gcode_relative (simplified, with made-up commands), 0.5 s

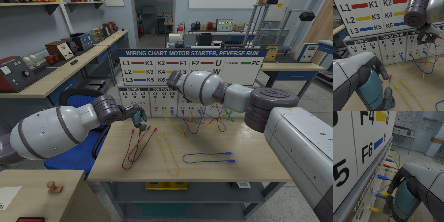R 933 -185 991, 34 -8 -94, -9 -99 5, 0, tips 24 43 133, 27 68 136, 9 56 78. L 684 108 1025, 4 -42 -91, -100 -8 -1, 12, tips 24 -35 133, 26 -81 135, 9 -54 93. Base. Head 0 38. Camera 160 0 1521, 79 0 -62, 0 -100 0

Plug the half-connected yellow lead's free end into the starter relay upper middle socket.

T1 G91 G1 X-0.1 Y0.0 Z-0.9 A0.0 B0.0 C0.0 S0.5
T2 G91 G1 X0.0 Y0.0 Z0.0 A0.0 B0.0 C0.0 S12.7
